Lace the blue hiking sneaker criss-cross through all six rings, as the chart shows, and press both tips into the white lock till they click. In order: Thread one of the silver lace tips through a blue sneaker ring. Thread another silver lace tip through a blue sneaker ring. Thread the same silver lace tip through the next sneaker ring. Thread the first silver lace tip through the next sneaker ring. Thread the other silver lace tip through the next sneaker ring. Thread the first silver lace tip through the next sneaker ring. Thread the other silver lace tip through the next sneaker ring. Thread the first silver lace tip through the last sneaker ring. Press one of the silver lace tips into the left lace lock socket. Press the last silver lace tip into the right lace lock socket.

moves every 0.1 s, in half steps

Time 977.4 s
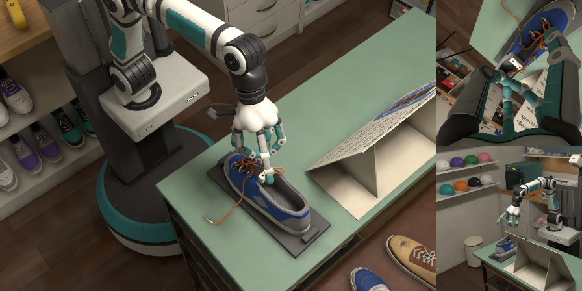C555 R511728403512593464590505544000t500494635i589471645m504504636r493504634l411471645e431678496

R494502492504514492500
R492502492504514492500
R491502490506512494500
R493504490506512494500
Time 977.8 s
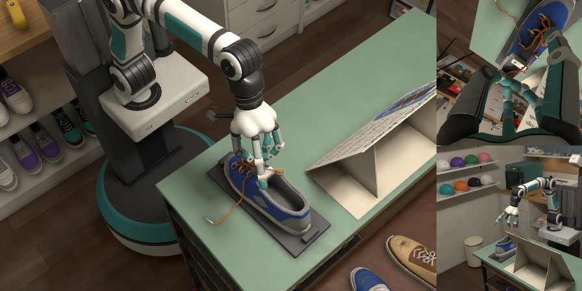C555 R510729401513593467594498533000t500494635i589471645m504504636r493504634l411471645e431678495

R494504492504512494500
R494502494502508496500
R496500496502506496500
hold
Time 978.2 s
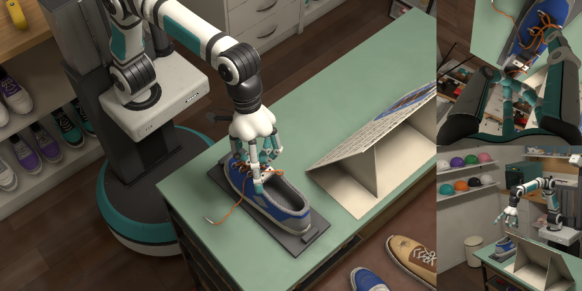C555 R510730400514594468596494527000t500494635i589471645m504504636r493504634l411471645e431679494

hold
hold
hold
R496498500
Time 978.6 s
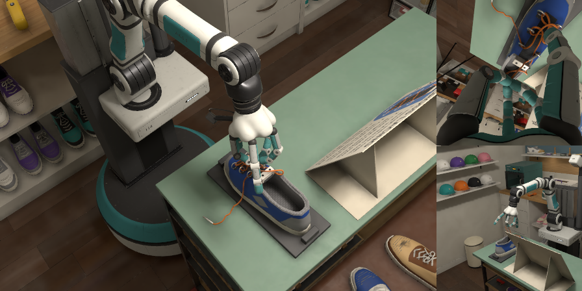C555 R510730400515594468596494527000t500494635i589471645m504504636r493504634l411471645e431679494

hold
hold
hold
hold
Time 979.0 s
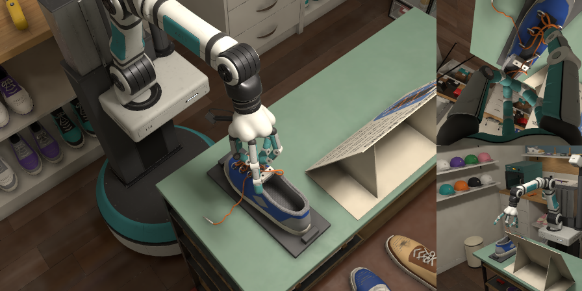C555 R509730400515594468596494527000t500494635i589471645m504504636r493504634l411471645e431679494

hold
hold
hold
hold
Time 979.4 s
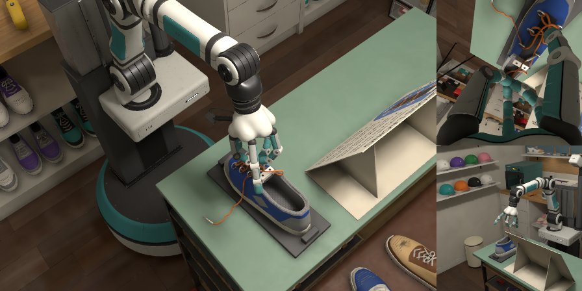C555 R509730400515594468596494527000t500494635i589471645m504504636r493504634l411471645e431679494

hold
hold
hold
hold
